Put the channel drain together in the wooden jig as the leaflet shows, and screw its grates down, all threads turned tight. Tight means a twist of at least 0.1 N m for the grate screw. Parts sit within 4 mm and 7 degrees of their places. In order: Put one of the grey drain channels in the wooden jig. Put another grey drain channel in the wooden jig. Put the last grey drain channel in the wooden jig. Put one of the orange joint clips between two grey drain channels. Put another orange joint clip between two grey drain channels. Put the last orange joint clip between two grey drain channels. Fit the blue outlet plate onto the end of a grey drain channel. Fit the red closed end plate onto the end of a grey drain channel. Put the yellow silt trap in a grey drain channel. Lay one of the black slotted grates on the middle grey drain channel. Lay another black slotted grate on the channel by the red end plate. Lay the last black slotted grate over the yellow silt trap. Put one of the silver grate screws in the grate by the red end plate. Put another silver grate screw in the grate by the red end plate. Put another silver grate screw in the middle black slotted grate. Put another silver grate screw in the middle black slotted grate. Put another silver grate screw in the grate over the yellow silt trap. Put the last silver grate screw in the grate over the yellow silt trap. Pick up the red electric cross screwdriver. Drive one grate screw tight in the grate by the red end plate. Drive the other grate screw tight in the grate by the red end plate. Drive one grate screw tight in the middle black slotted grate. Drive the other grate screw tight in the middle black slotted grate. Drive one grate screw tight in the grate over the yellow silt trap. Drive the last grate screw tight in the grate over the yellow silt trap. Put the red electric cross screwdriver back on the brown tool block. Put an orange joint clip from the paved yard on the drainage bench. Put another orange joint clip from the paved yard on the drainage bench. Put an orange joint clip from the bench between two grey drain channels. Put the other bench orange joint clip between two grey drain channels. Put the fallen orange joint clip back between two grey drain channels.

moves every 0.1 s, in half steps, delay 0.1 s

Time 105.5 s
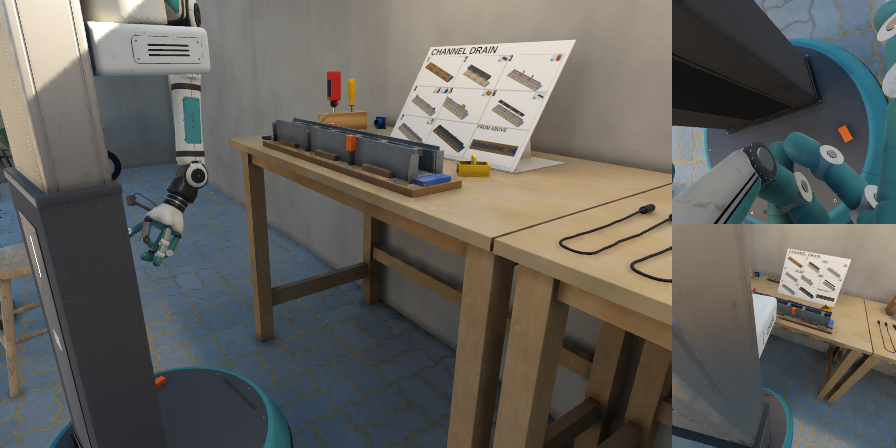C520 R375616506462571441539570560011t500528600i586472646m506502635r495501634l410470645e399470555

Ri496501501m491495492r509495492l504502501
R500500498m491495492r509495492
R500504498i496501500m490496492r509496492l503501501
R500510498m490496492r510496492l505501501e500514500
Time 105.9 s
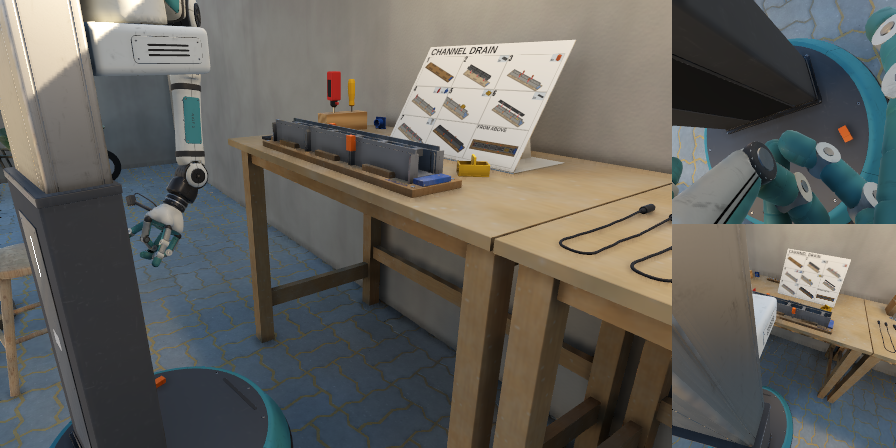C520 R375616506462571441539570560011t500528600i582473647m506497631r495497630l414472646e398471555

R500518498i496501500m490496492r510497492e500522500
R500526500i495502501m490497491r510497491l504501501e500530500
R500534500i495502501r510497491l504501501e500536500
R501542498i495502500m489497491l504501501e500544500
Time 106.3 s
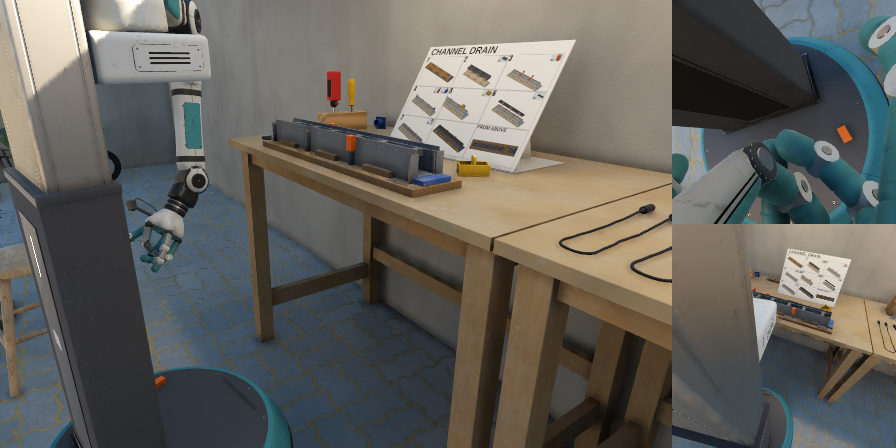C520 R375622506462571441539570560012t500528600i577475648m505495628r495495628l419474647e398477555

R501548498i496501500m489497491r511498491l504501500e500550498
R500544498i496501500r511498491l503501500e500548498
R500538498i496501500l503501500e500542500
R500540498500500500500i496501500m489498491r511498491l504502500e500542500
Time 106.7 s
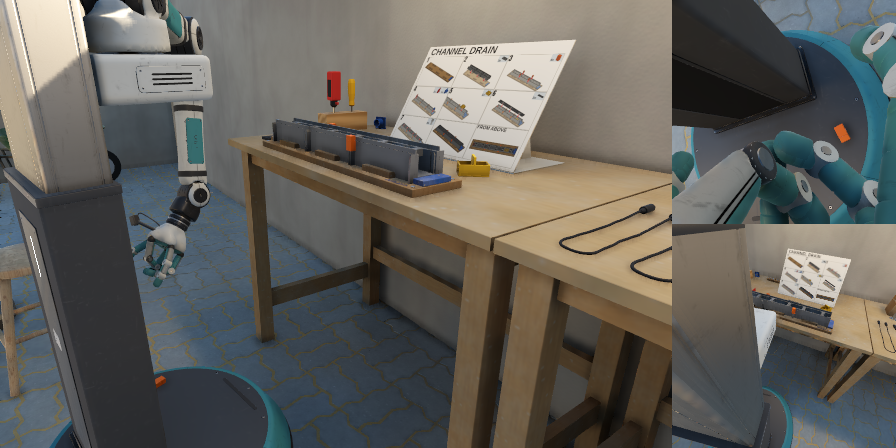C520 R375632506462571441539570560013t500528600i571477648m505494626r495494626l424475648e399487555

R500540500i496501500l504502500e500544500
R500540498i496501499m489498491l504501500e500542500
R500540498r510498491l504501500e500542500
R500538498i497501499m490498491l504501500e500540500
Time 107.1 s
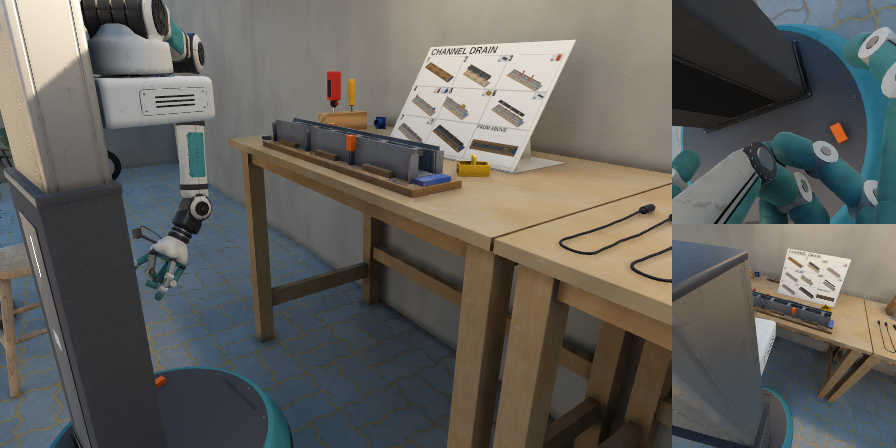C520 R375641506462571441539570559014t500528600i566478648m505494625r495493624l428477648e398497555

R501538498i497501499l504501500e500542500
R501542498m490498491r510498491l504501499e500544500
R500544500l504501499e500546500
R500544500m490498491r510498491l504501499e498546500
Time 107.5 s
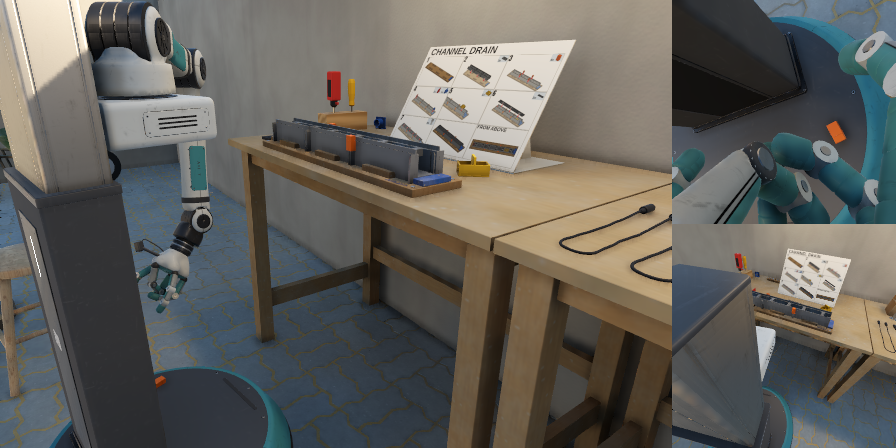C520 R375651506462571441539570559015t500528600i563479646m505493623r495492622l434478648e399506555

R500542498l504501499e500544500
R500538498m490498491r510498491e500542500
R500540498e500542500
R500542500e500544500
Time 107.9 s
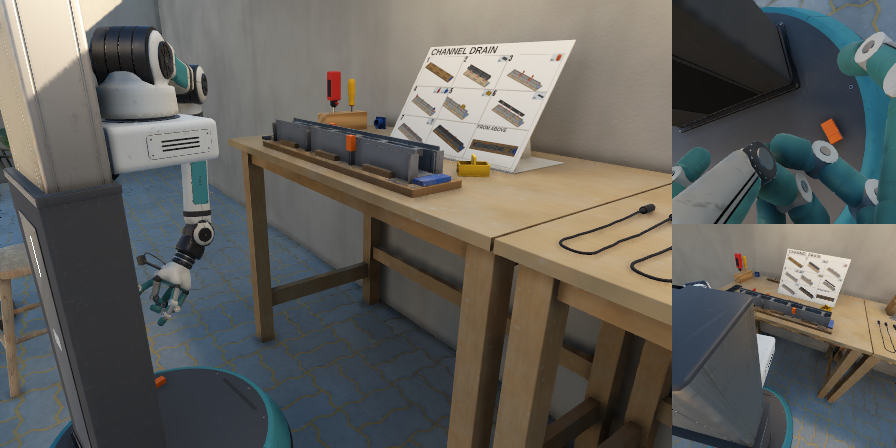C520 R375660506462571441539570559016t500528600i562479646m505492621r495491620l438480646e399516555

R500542500m490498491r510498491e500544500
R500538498e500542500
R500540498e500542500
R500542500m490498491e500544500
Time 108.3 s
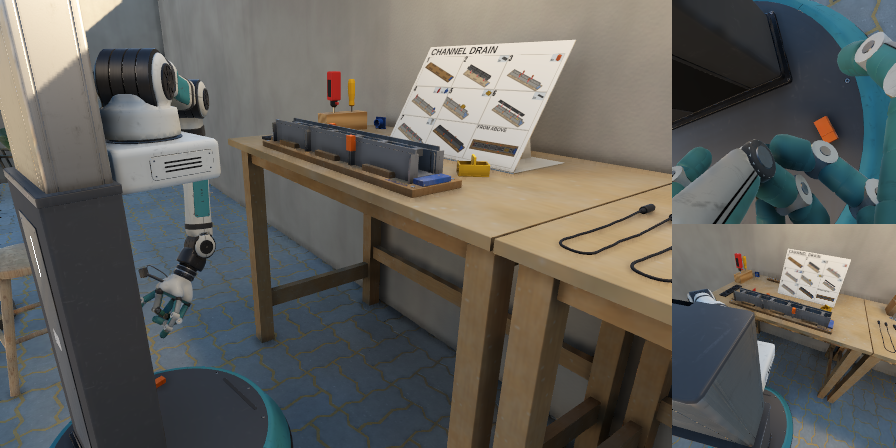C520 R375670506462571441539571559016t500528600i562479646m505492620r495491619l438480646e398525555

R502542500r510498491e500544500
R501542498e500544500
R500542498e500544500
R500542498e498544500
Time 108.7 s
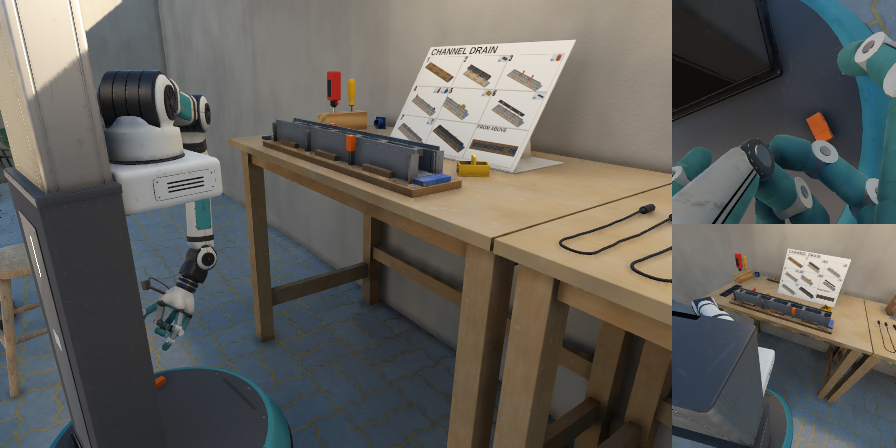C520 R375678506462571441539570559017t500528600i562479646m506491619r495490618l438480646e399533555

R500538500e500540500
R500530500m490498491e498534500
R500522500e500524502
R500514498r510499491
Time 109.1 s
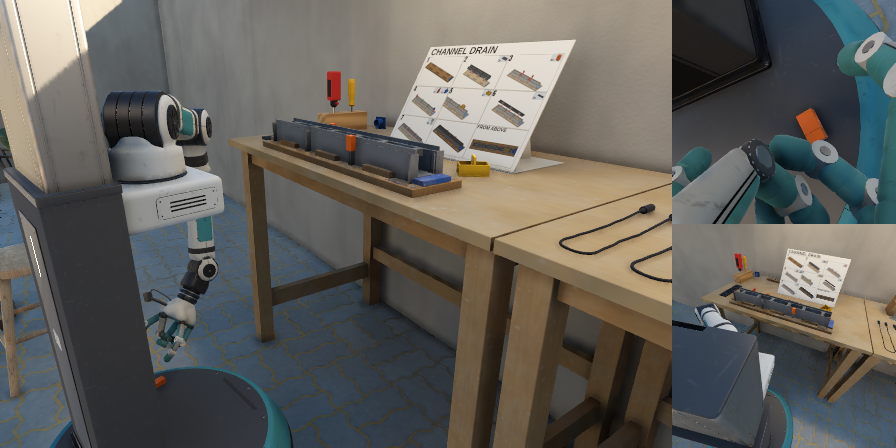C520 R375687506462571441539570559017t500528600i562479646m506491619r495490618l438480646e398542555

R500506498
Rm490499491
Rr509499491
hold
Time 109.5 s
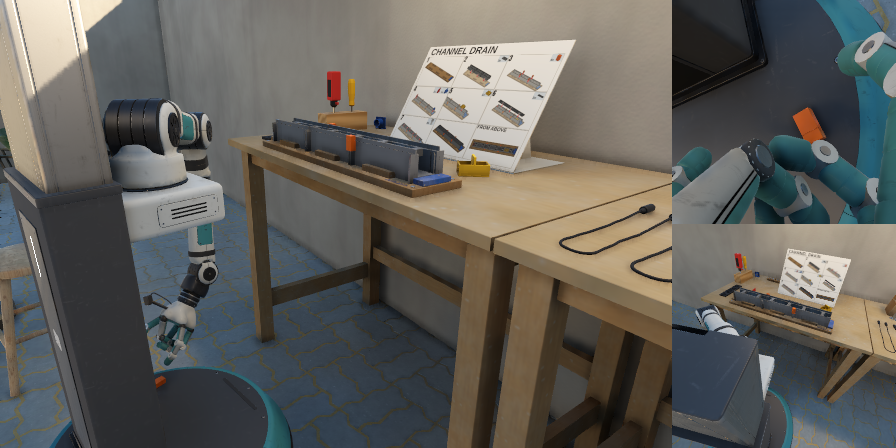C520 R375689506462571441539570559017t500528600i562479646m506491617r494490617l438480646e398543555

hold
R502522500502500500500m494499495r506499495
R502546500505502497500
R502560500507502496500m494499495r506499495
R502562500507502496500t500500502
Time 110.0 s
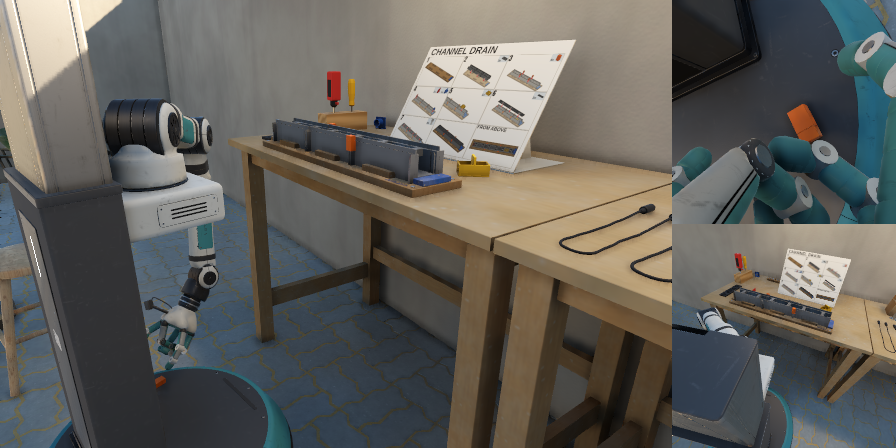C520 R375695506462573443540568561018t500528600i563479646m506491617r494490616l438480646e398550554

R502552500t500500501
R500540500504500499500t500499500
R500534500
R500528500
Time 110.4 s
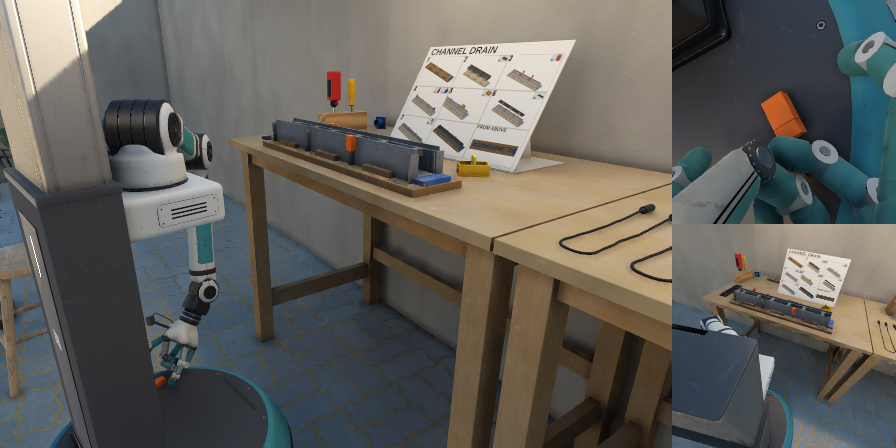C520 R376706506463575445541566562018t500528600i563479646m506491617r494490616l438480646e398559551

R502516500
Rt500500501m494499495
Rt500501502
Rt500500501r506499495
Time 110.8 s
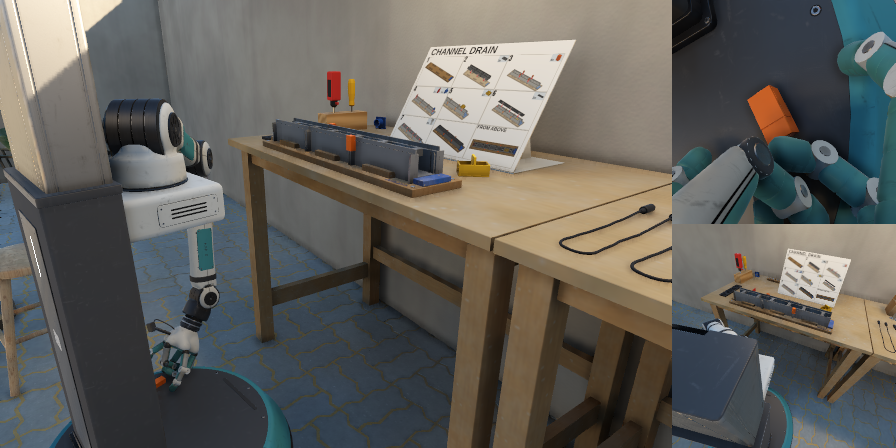C520 R376709506463575445542566563018t500528600i563479646m506491617r494490616l438480646e398561551

Rt500500499
R500498498500502500500t500500499
R500496498
hold
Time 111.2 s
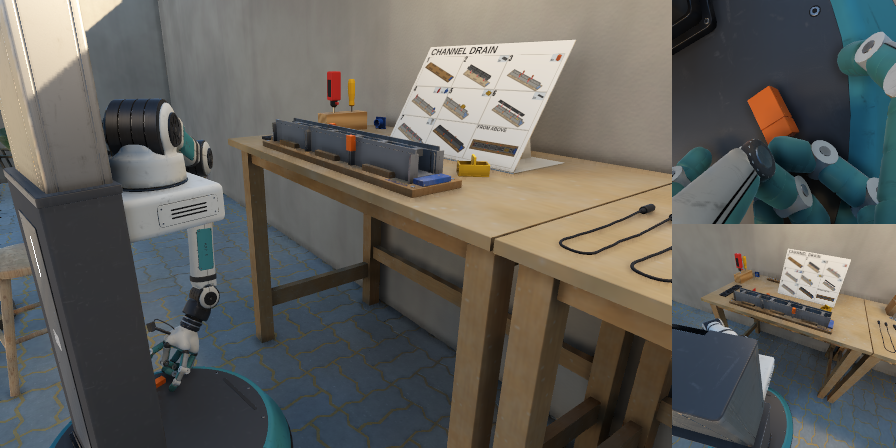C520 R376709506463575445542566562018t500528599i563479646m506490617r494490616l438480646e398561551

R500498500t500500501m494499495
Rt500500502
Rt500500501
Rt500499500i492503500l508503500
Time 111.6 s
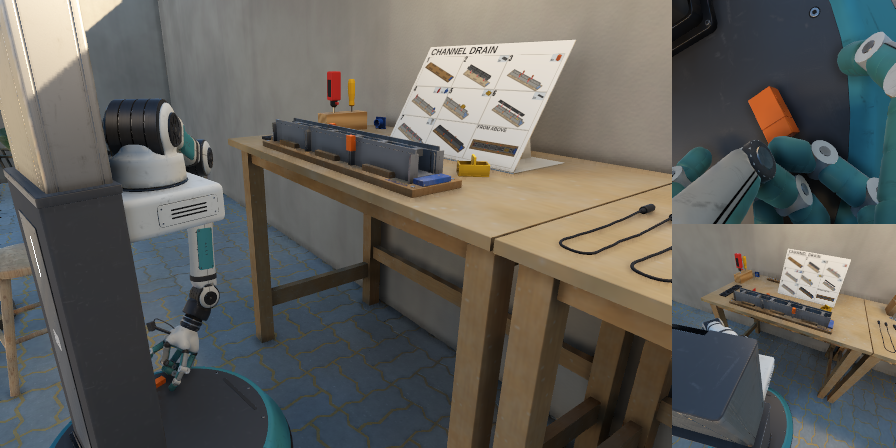C520 R376709506463575445542566562018t500529600i563479646m506490617r494490616l438480646e398561551

Ri494502501l505502501
Ri497501502l503501502
Ri497501502l503501502
Rt500500501
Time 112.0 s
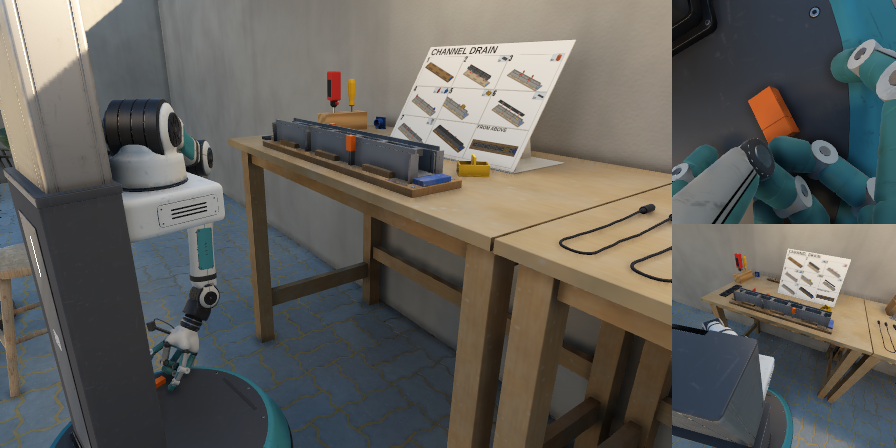C520 R376709506463575445542566562018t500528600i558481648m506490617r494490616l443481648e398561551

Ri497501502l503501501
Rt500499500i497501501l503501501
Rt500499499i497501501l503501501
Ri497501501l503501501
Ri497501501l503501501
Ri497501501l503501501
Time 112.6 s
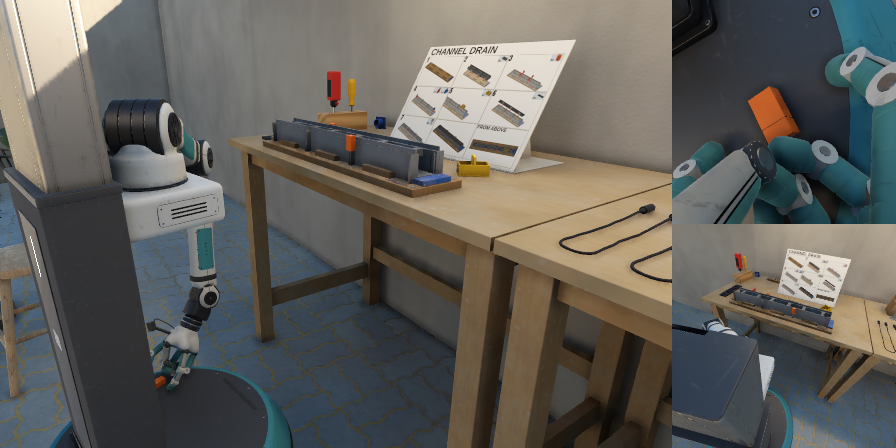C520 R376709506463575445542566562018t500528597i552483650m506490617r494490616l449483650e398561551

Rt500500502i497501501l503501501
Ri497501501l503501501
Rt500500502i497501501l503501501
Ri496501501l503501501
Ri495502501l504501501
Rt500499500i495502500l504502501
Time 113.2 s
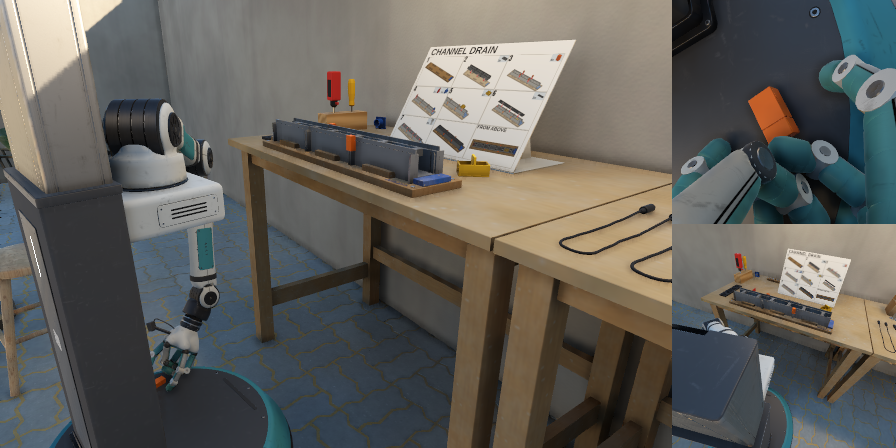C520 R376709506463575445542566562018t500528599i547484652m506490617r494490616l453484651e398561551

Rt500499499i494502500l505502500
Ri494502500l506502500
Ri494502500l506502500
Rt500500501i494502500l506502500
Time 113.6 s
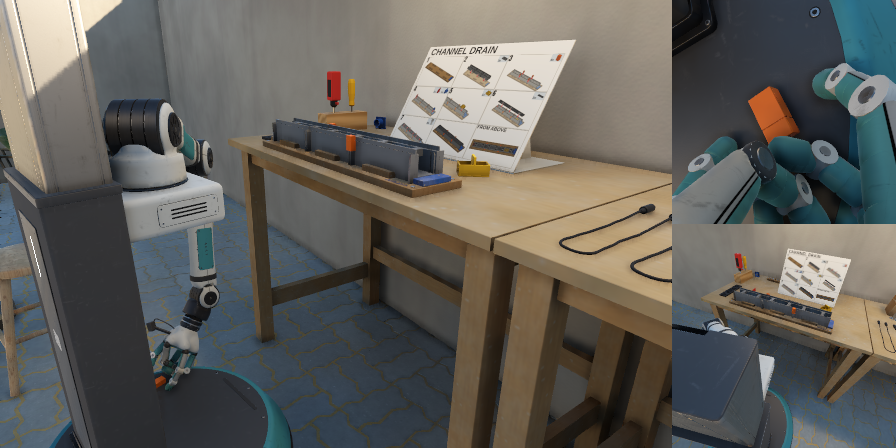C520 R376709506463575445542566562017t500528597i541487652m506490617r494490616l459487652e398561551

Rt500500502i494502499l506502499
Ri494502499l506502499
Rt500500503i494502499l506502499
Rt500500502i495502499l505502500
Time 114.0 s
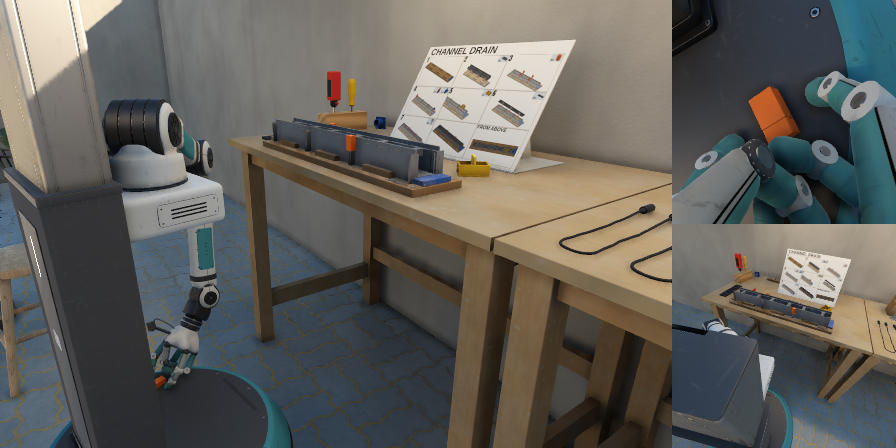C520 R376709506463575445542566562018t500528598i535488651m506490617r494490616l465488651e398561551

Ri495502499l505502499
Rt500499499i495502499l505503499
Ri495502499l506503499
Ri495502499
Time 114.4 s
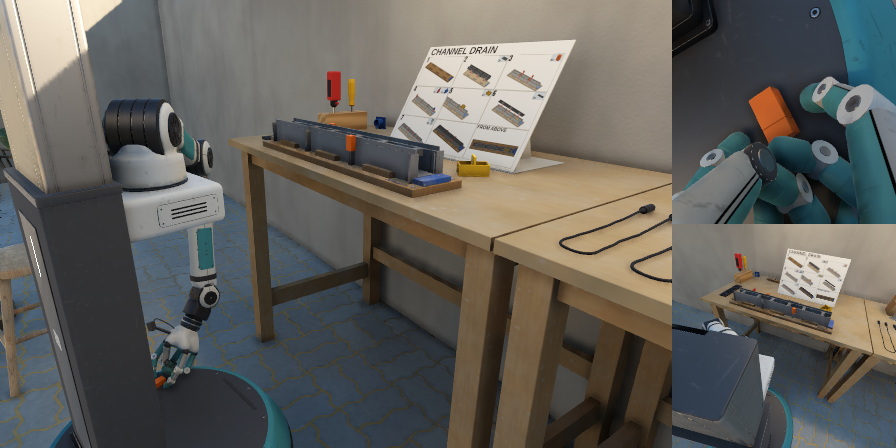C520 R376709506463575445542566562018t500528598i530489651m506490617r494490616l469489651e398561551

Ri495503499l505503499
Ri495503499l506503499
Rt500500502i495503499
Ri495503499l506503498
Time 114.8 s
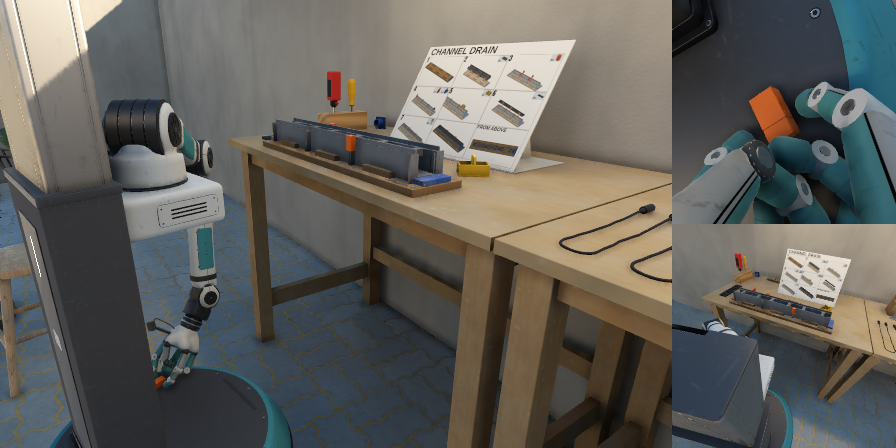C520 R376709506463575445542566562018t500528597i526491650m506490617r494490616l473490651e398561551

Rt500500503i495503499l506504498
Rt500500502i495503498l506504498
Ri494503498l505503499
Rt500499499i494503498l505503499
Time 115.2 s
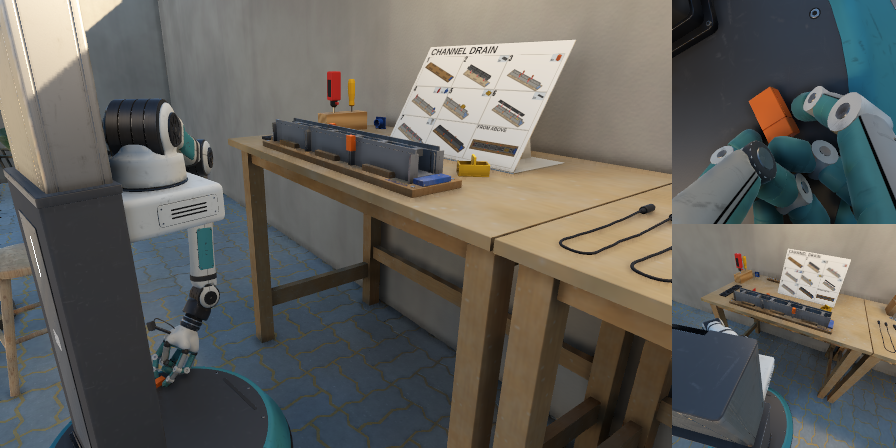C520 R376709506463575445542566562018t500528599i521492649m506490617r494490616l478491649e398561551

Ri495503499l505504498
Ri495503498l506504498
Rl506504498
Ri496503498
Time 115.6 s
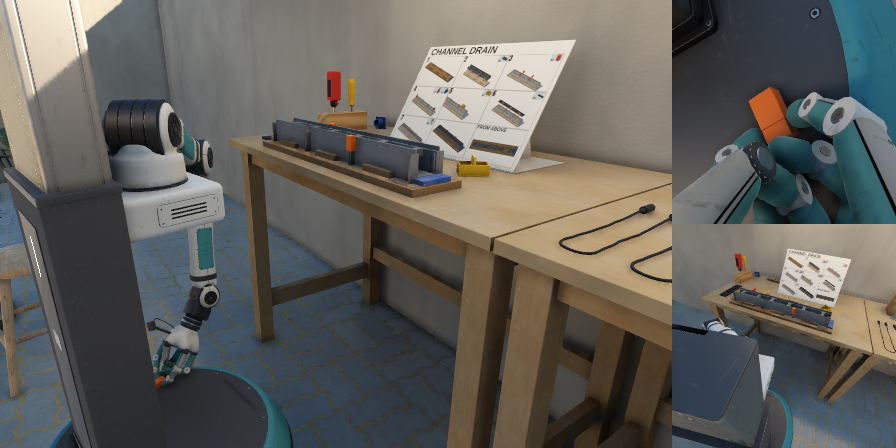C520 R376709506463575445542566562018t500528597i517493648m506490617r494490616l482492648e398561551

Rt500500502l504503498
hold
Rt500500503
Rt500500502
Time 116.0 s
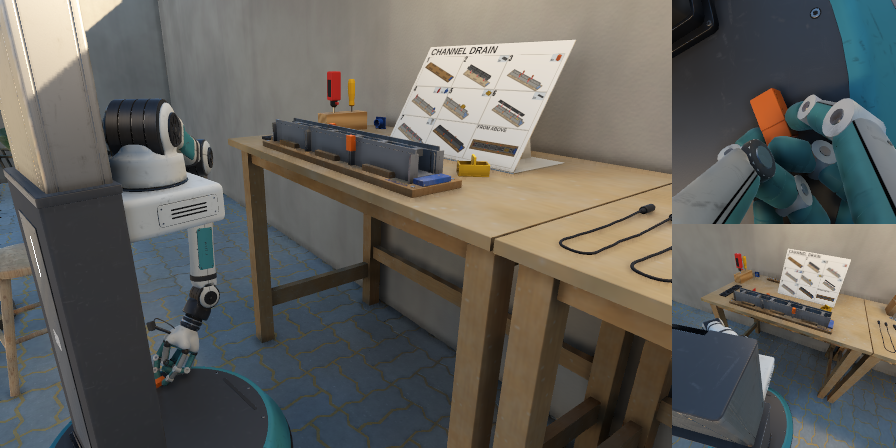C520 R376709506463575445542566562018t500528598i516493648m506490617r494490616l483493648e398561551

hold
Rt500499499
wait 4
Rt500500502
hold
Rt500500503
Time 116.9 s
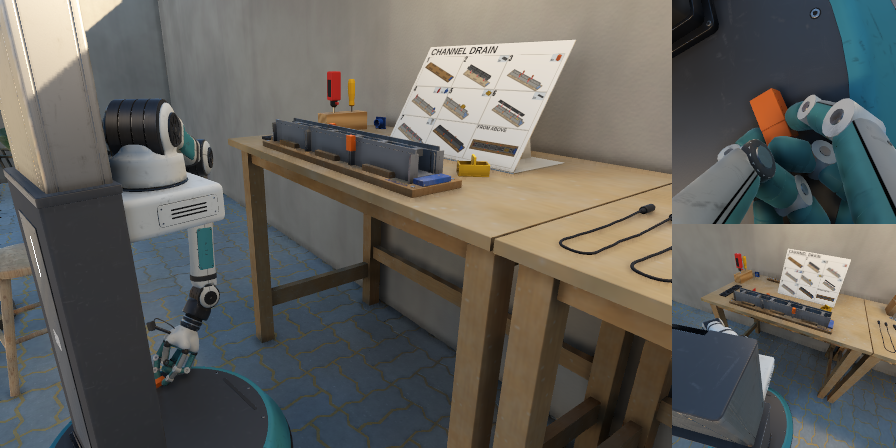C520 R376709506463575445542566562018t500528598i516493648m506490617r494490616l483493648e398561551

Rt500500502
hold
Rt500499499
hold
Rt500500501m491499491r509499491
Rt500500502
R500500500
Rt500500502
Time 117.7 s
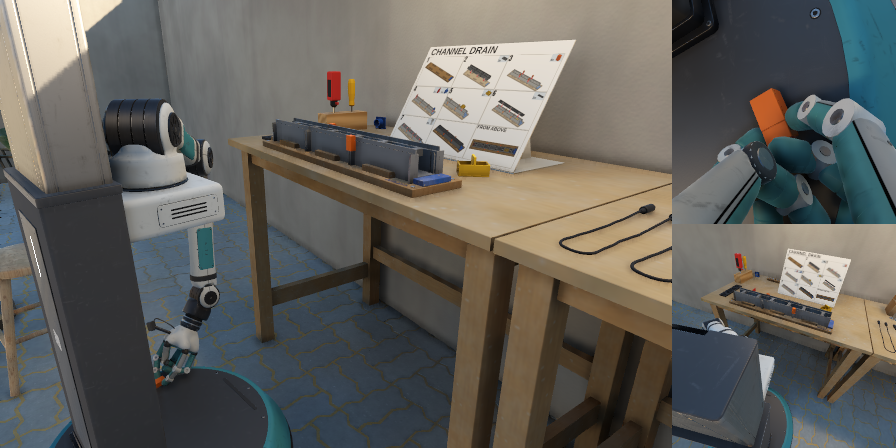C520 R376709506463575445542566562018t500528598i516494648m506491616r494490615l483493648e398560551

Ri496503498l505504497
Ri494505497
Ri493506497l506505497
Ri495504500l505504500
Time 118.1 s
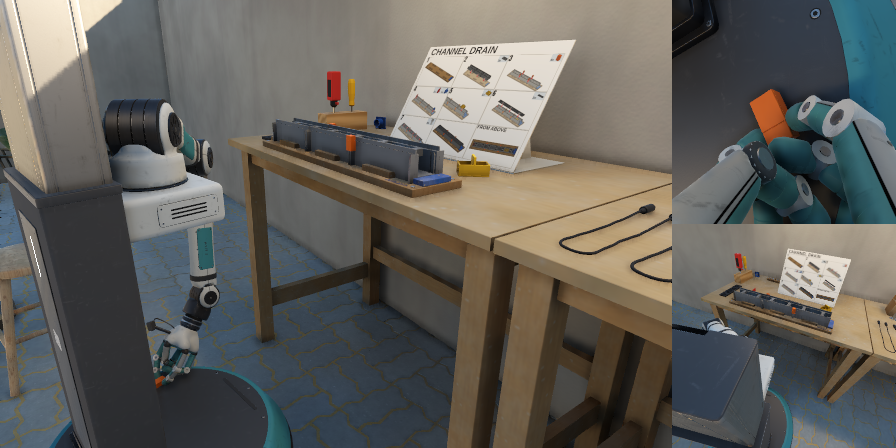C520 R376709506463575445542566562018t500529599i516494648m506491616r494490615l484494648e398560551

Rt500499501i494503499
Ri492503498
Rt500499501i490505495
hold
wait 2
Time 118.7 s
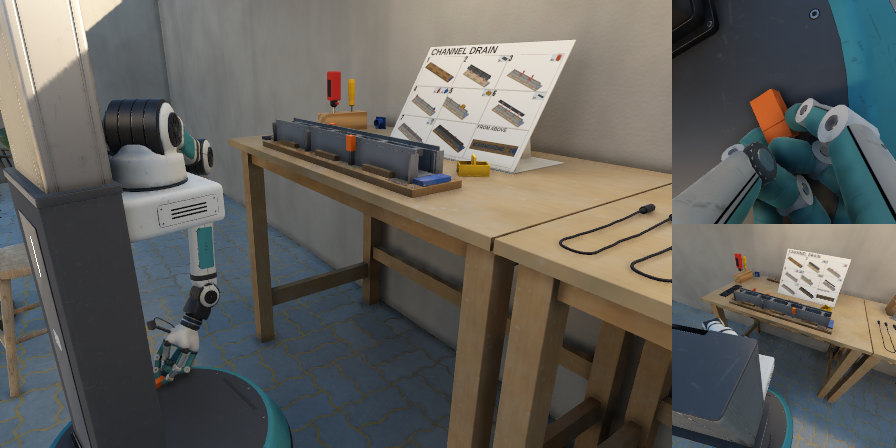C520 R376708506463575445542566562018t500528598i515495649m506491616r494490615l484494650e399560551

hold
hold
Ri491504495
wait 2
R500500498
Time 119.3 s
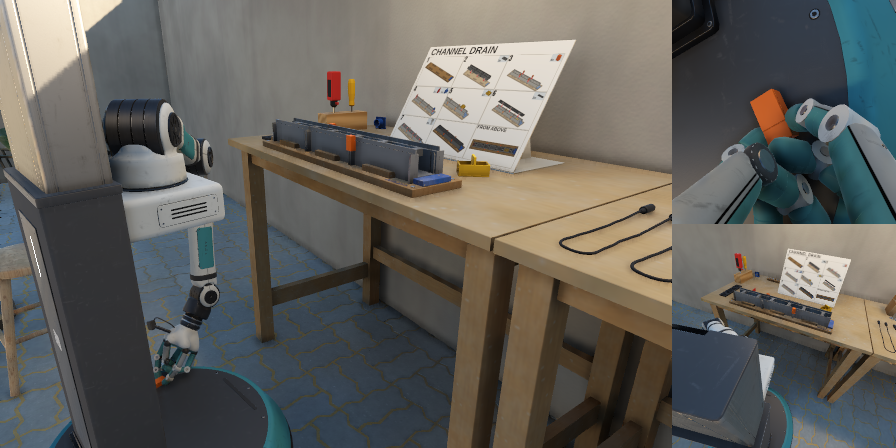C520 R376708506463575445542566562018t500529598i515495649m506491616r494490615l484494650e398560551

R500498498
R499496496
R501492498
R502484500i492501497l507501497
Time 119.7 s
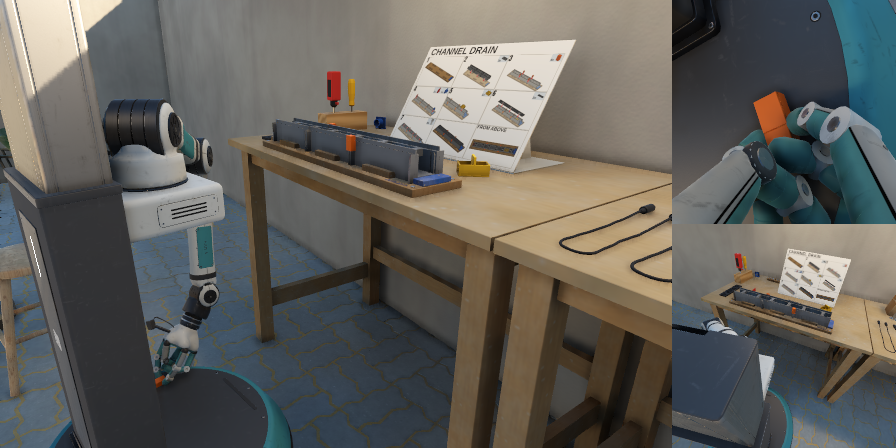C520 R376707506463575445542566562018t500529598i514498648m506491616r494490615l482497650e398559551

R500478500i493501497
R500474498l508500497
R500470498
R500470500
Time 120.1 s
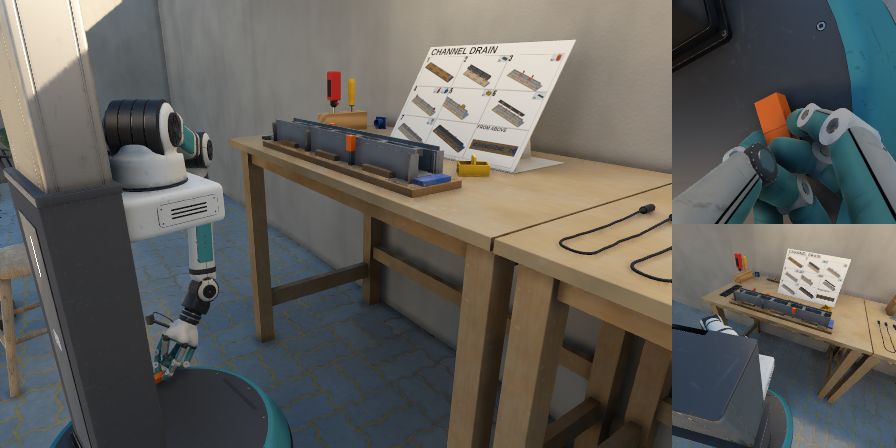C520 R376702506463575446542566562018t500529598i514498648m506491616r494490615l482496650e398554553

R500474500
R500482498
R500488498
hold
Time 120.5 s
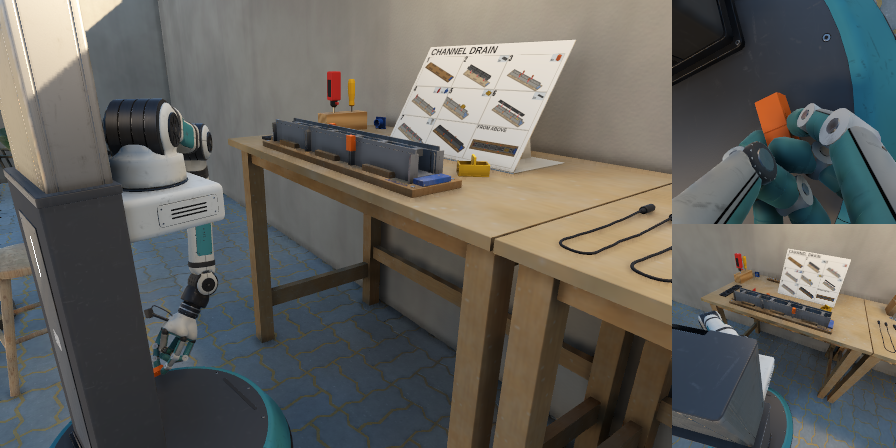C520 R376698506463575446542566562018t500529598i514498648m506491616r494490615l482496650e398550554

hold
hold
R500496498
R500492500
R500484500e500486500
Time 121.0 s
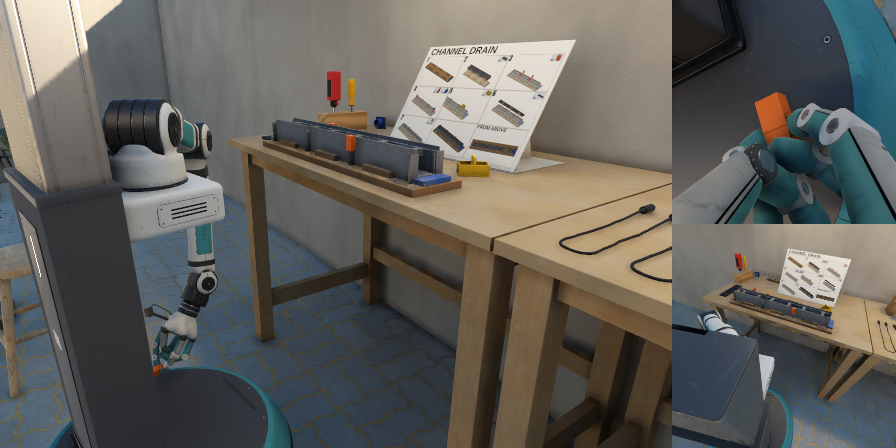C520 R376697506463575445542566562018t500529598i514498648m506491616r494490615l482496650e398549554

R500476498e500476500
R500468500e500470500
R500462500e500464500
R500454500e500456500
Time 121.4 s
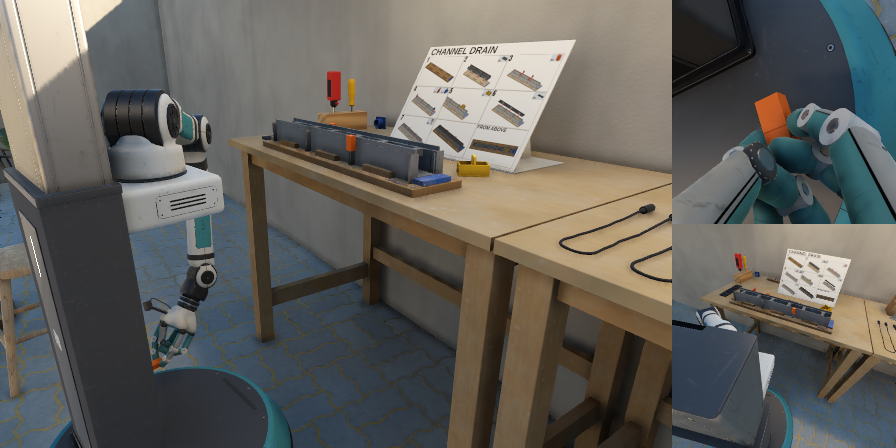C520 R376690506463575445542566562018t500529598i514498648m506491616r494490615l482496650e398542554

R500448498e498450500
R500450498e498450500
R500454500e500454500
R502454500e500456500
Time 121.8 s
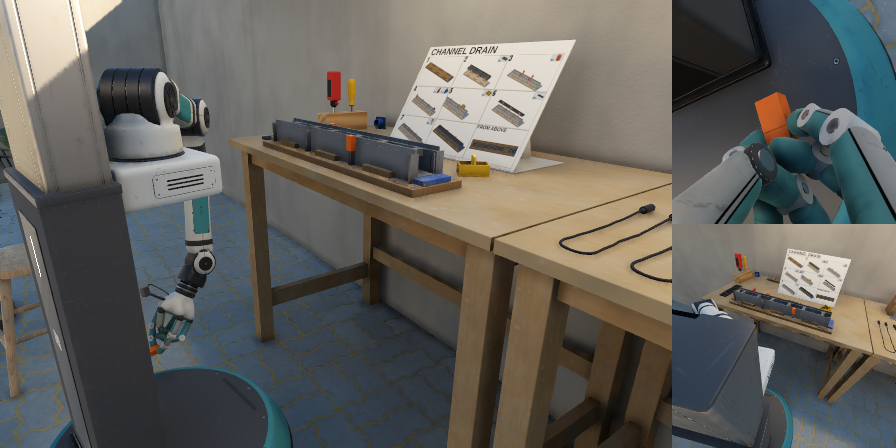C520 R376679506463575446542566562018t500529598i514498648m506491616r494490615l482496650e398531554

R500456500e500458500
R500458498e498458500
R500464498e498464500
R500468498e500470500
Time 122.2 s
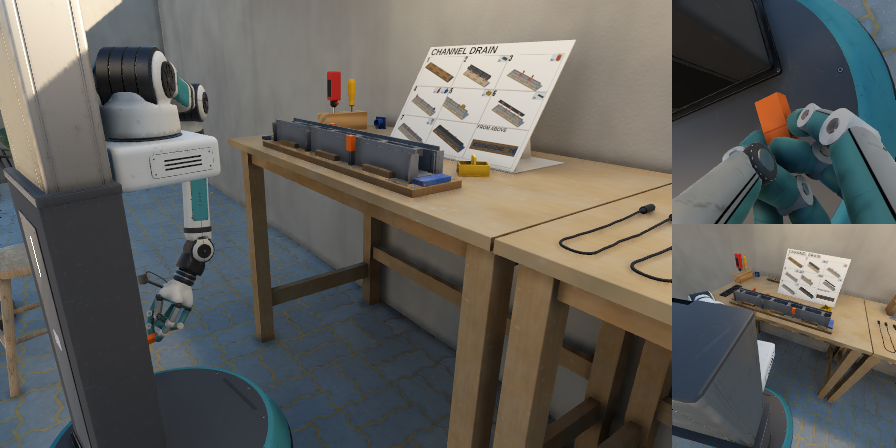C520 R376670506463575446542566562018t500529598i514498648m506491616r494490615l482496650e398522555

R501466498e500468500
R501466498e500468500
R500468500e500470498
R500462498e498464499
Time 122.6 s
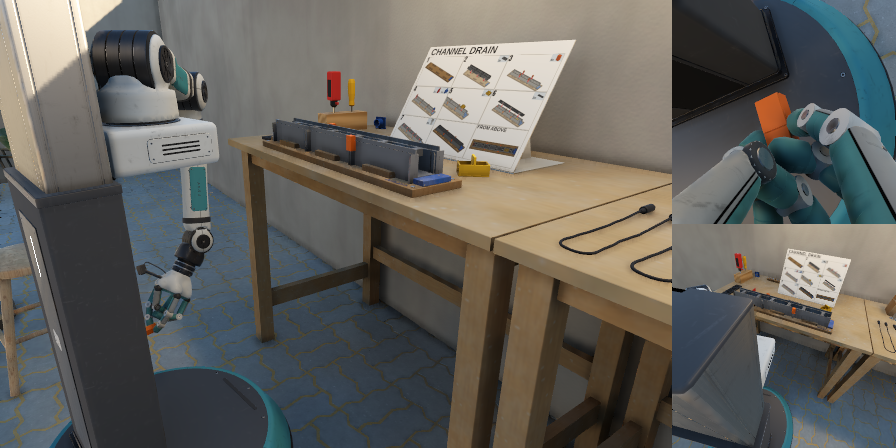C520 R376663506463575445542566562018t500529598i514498648m506491616r494490615l482496650e398515554

R500456498e498456500
R500462500e498462500
R500468500e500468500
R500466498e500466500
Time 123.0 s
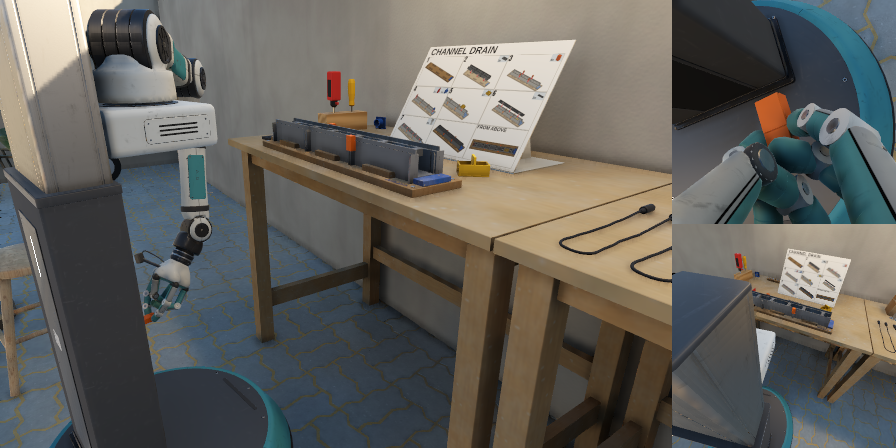C520 R376655506463575445542566562018t500529598i514498648m506491616r494490615l482496650e398507554

R500462498e500464500
R501460498e500462500
R501462498e500464500
R500464500e500464500
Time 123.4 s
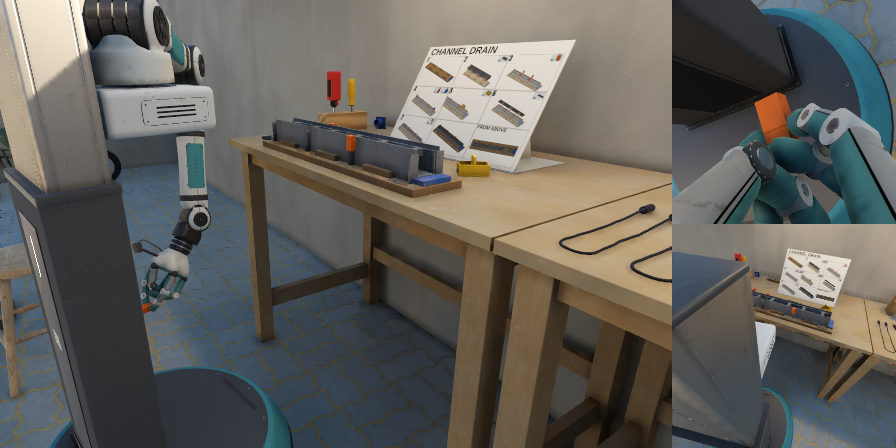C520 R376647506463575445542566562018t500529598i514498648m506491616r494490615l482496650e398501555

R500464500e498466499
R500458498e498460499
R500456498e498456500
R500460500e498462500
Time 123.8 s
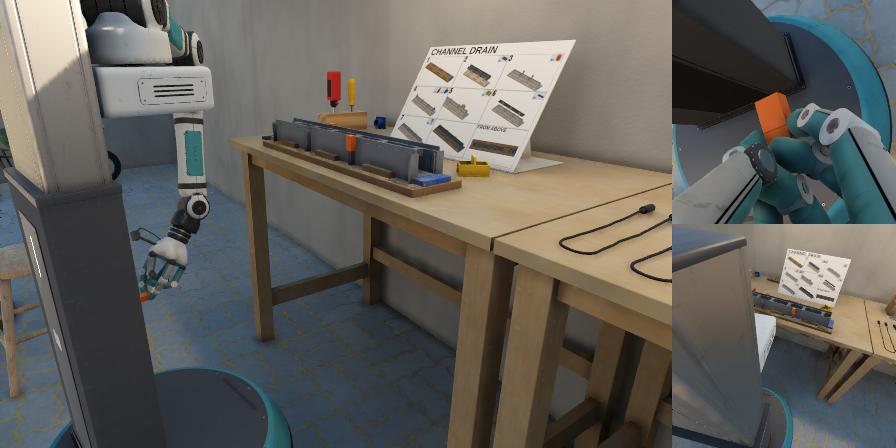C520 R376638506463575445542566562018t500529598i514498648m506491616r494490615l482496650e398490554

R500464498e500466500
R501466498e500466498
R501460498e500462498
R500456498e498456500
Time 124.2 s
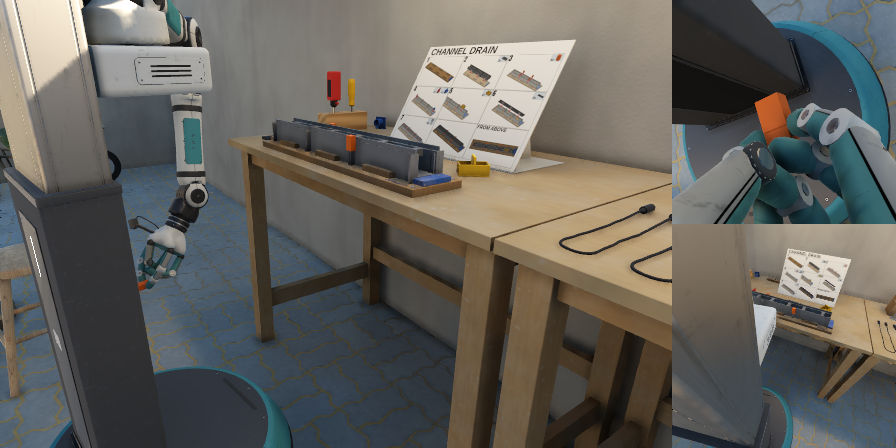C520 R376630506463575445542566562018t500529598i514498648m506491616r494490615l482496650e398482554

R500460500e498462500
R500466500e498466500
R500470498e500472498
R500476498e499478496
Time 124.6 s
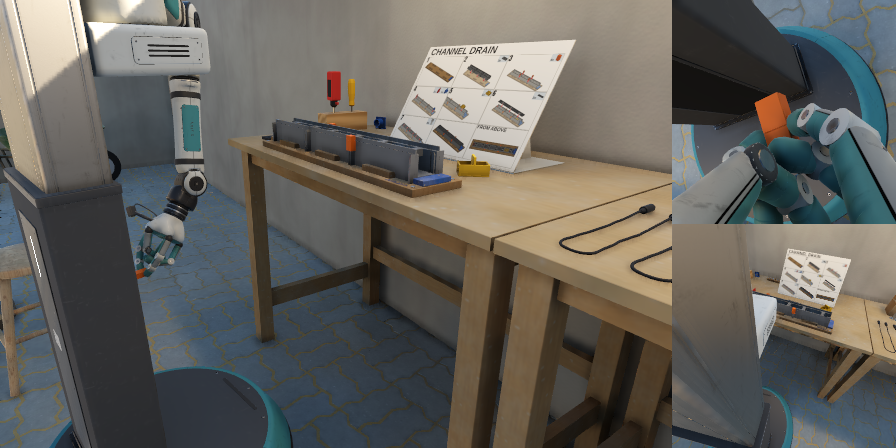C520 R376622506463575445542566562018t500529598i514498648m506491616r494490615l482496650e398474554

R500486498
R501494498
hold
hold
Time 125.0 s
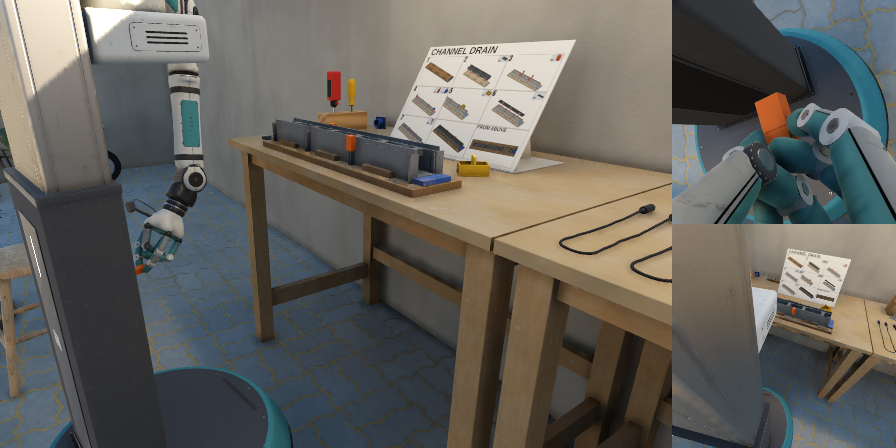C520 R376620506463575445542566562018t500529598i514498648m506491616r494490615l482496650e398472554

hold
R500486515503500497500
R498470533507500494500
R497456552513500493500
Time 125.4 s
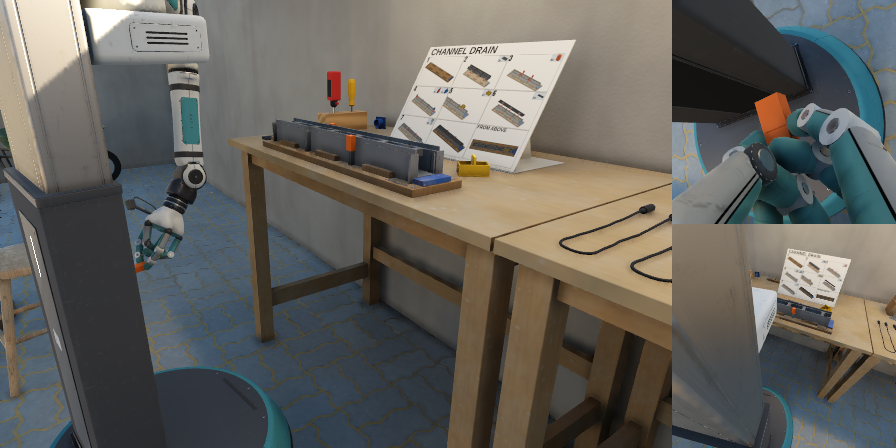C520 R376617510464577447544564564018t500529598i514498648m506491616r494490615l482496650e397468555

R498444566516500490500
R499434577517500487500
R501428578517500487500
R504422573516502483500
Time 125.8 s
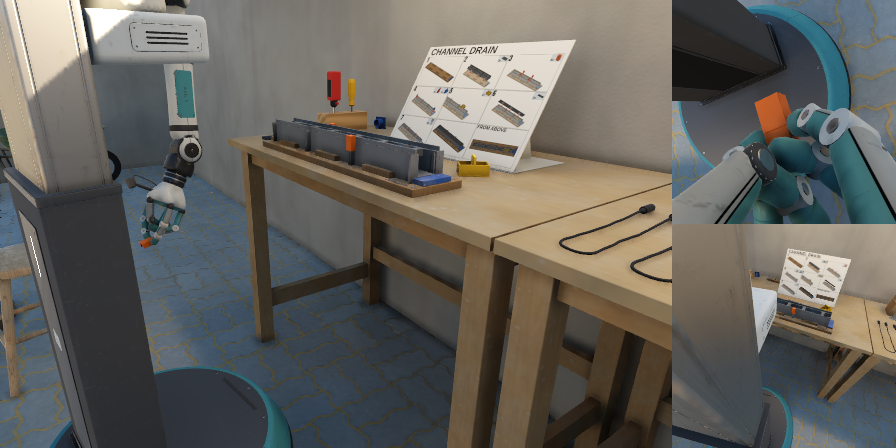C520 R376604527472586458549551571018t500529598i514498648m506491616r494490615l482496650e394448556

R509418568516506481500
R514412562513508480500
R518408555511510479500
R523406548511514477500
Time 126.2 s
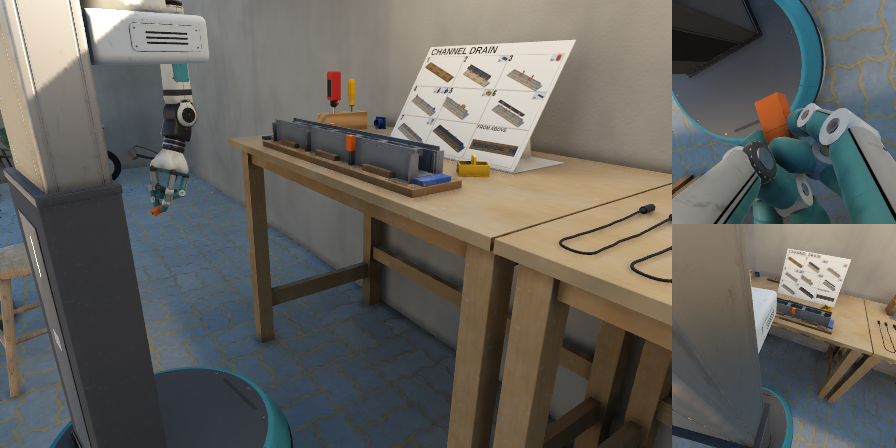C520 R379585542483594469560535572018t500529598i514498648m506491616r494490615l482496650e392425551

R525404541509516477500
R528404538509516477500
R530402538510518475500
R528402536510518475500
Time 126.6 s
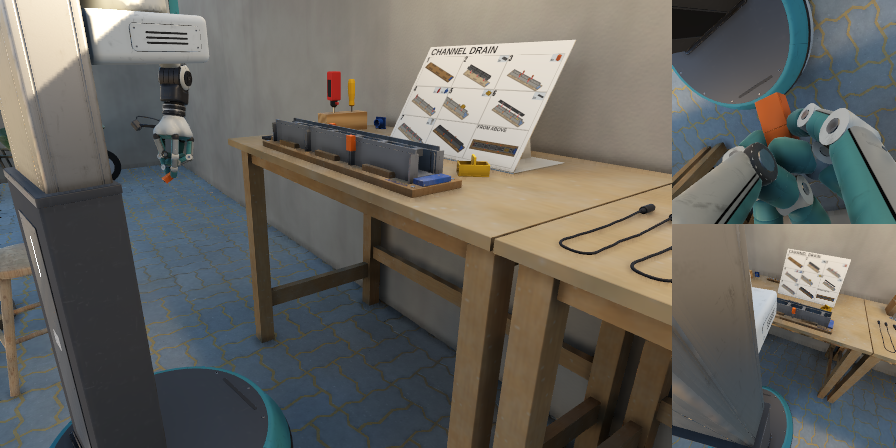C520 R386564551497597477573518566018t500529598i514498648m506491616r494490615l482496650e393404540

R528402536511518477500
R532404537511520477500
R534406537511520477500
R542410535511518477500
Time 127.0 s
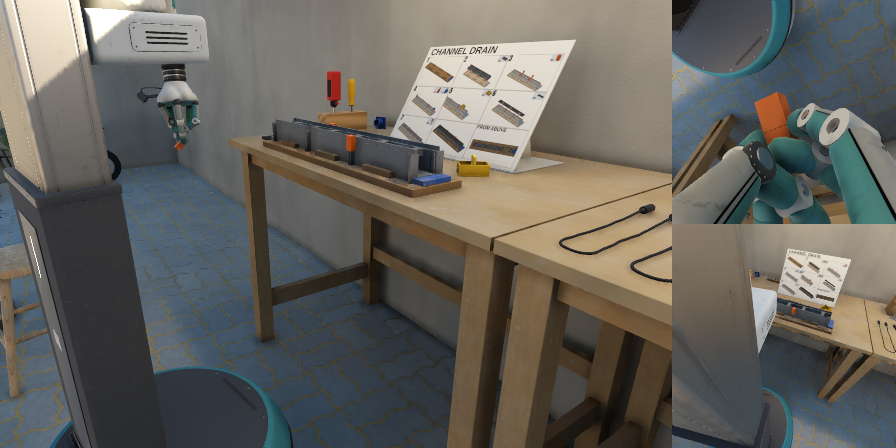C520 R393543560511598485584499555018t500529598i514498648m506491616r494490615l482496650e394388527

R552418534511518477500
R564430533509520477500
R574440531509518479500
R583452526507516480500
